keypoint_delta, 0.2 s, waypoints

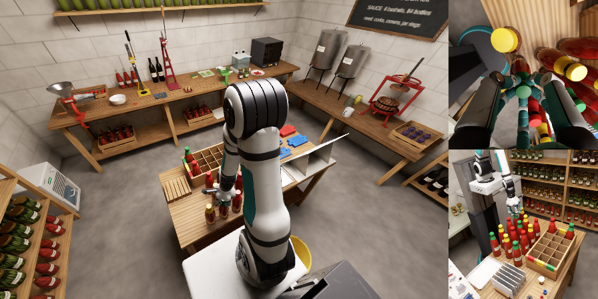R -3 800 414, -7 100 7, 70 0 72, 23, tips 0 -20 147, 19 -6 147, 11 16 146, -12 16 146, -19 -6 147. Base. Camera 1010, 0 72 70, 100 0 0

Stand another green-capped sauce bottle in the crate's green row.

R500500500512500513488500489t500519489i474509483m486480484r516478483l528509482 B500500500
